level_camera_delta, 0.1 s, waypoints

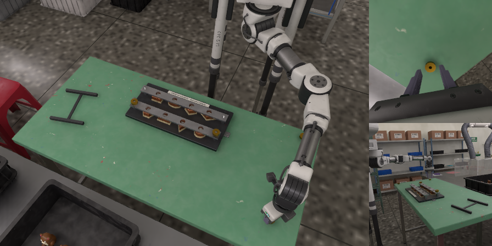R 297 979 318, 0 100 0, 86 0 51, 43. Base. Camera 1023, 0 81 58, 100 0 0

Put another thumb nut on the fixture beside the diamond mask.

R500504501500500500500 B500500500
